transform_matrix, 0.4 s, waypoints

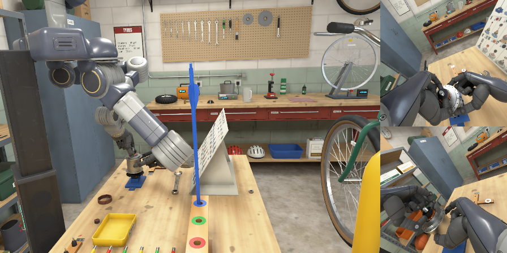R 263 -21 958, -80 52 -29, 54 84 0, 34, tips 15 14 124, 15 80 125, 6 45 63, -10 43 56, -22 42 51. L 252 -13 993, 19 -14 -97, -56 -83 0, 12, tips 20 -28 107, 17 -65 108, 7 -45 63, -10 -43 56, -22 -42 51. Base. Camera -221 -1005 1393, 60 76 -26, 78 -63 -3
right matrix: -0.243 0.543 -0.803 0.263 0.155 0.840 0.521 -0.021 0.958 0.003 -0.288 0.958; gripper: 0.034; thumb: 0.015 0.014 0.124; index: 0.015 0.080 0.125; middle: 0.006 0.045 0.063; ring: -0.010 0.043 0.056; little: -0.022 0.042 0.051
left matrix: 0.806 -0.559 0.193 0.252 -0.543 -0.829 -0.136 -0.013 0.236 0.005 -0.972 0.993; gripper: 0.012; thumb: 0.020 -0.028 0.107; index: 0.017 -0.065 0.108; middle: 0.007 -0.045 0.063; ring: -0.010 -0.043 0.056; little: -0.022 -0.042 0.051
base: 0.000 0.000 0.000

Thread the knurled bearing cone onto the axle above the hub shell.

right matrix: -0.244 0.543 -0.803 0.263 0.155 0.840 0.521 -0.020 0.957 0.003 -0.289 0.957; gripper: 0.019; thumb: 0.016 0.043 0.118; index: 0.018 0.050 0.118; ring: -0.011 0.043 0.055
left matrix: 0.812 -0.551 0.193 0.251 -0.535 -0.834 -0.133 -0.013 0.234 0.004 -0.972 0.993; gripper: 0.009; thumb: 0.020 -0.027 0.107; index: 0.017 -0.064 0.108; middle: 0.007 -0.045 0.062; ring: -0.010 -0.044 0.055
